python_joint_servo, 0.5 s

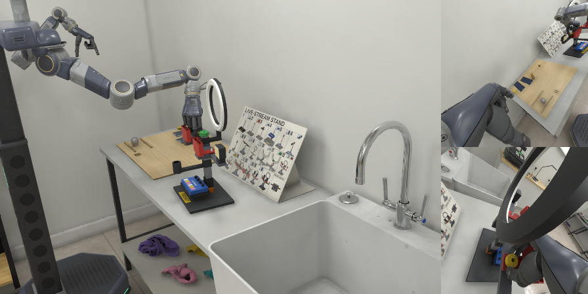R joints 41 65 -60 45 18 -108 112, 529 -501 242, 0 0 -100, -52 -86 0, 24, tips 13 26 124, 24 65 125, 7 66 125, -9 40 62, -21 39 55. L joints 92 80 -49 110 108 -96 0, 348 331 495, -8 -16 -98, -91 42 0, 62, tips 15 5 124, 15 -99 126, 6 -44 74, -10 -40 66, -21 -40 59. Torso joints 743. Base. Camera -224 -2049 828, 45 82 -36, 86 -50 -8
right.servo_j([0.711, 1.140, -1.042, 0.790, 0.314, -1.885, 1.958])
right.gripper.move(0.024)
right.move_thumb(0.013, 0.026, 0.124)
right.move_index(0.024, 0.065, 0.125)
right.move_middle(0.007, 0.066, 0.125)
right.move_ring(-0.009, 0.040, 0.062)
right.move_little(-0.021, 0.039, 0.055)
left.servo_j([1.608, 1.389, -0.849, 1.915, 1.882, -1.681, -0.004])
left.gripper.move(0.062)
left.move_thumb(0.015, 0.005, 0.124)
left.move_index(0.015, -0.099, 0.126)
left.move_middle(0.006, -0.044, 0.074)
left.move_ring(-0.010, -0.040, 0.066)
left.move_little(-0.021, -0.040, 0.059)
torso.move(0.743)
base.move(0.000, 0.000, 0.000)

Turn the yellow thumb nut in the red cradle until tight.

right.servo_j([0.867, 1.088, -1.160, 1.051, 0.314, -1.781, 1.723])
right.gripper.move(0.033)
right.move_thumb(0.014, 0.024, 0.124)
right.move_index(0.024, 0.069, 0.125)
right.move_middle(0.006, 0.071, 0.125)
right.move_ring(-0.009, 0.040, 0.064)
right.move_little(-0.021, 0.039, 0.058)
left.servo_j([1.610, 1.389, -0.846, 1.916, 1.884, -1.682, -0.004])
left.gripper.move(0.061)
left.move_middle(0.006, -0.043, 0.073)
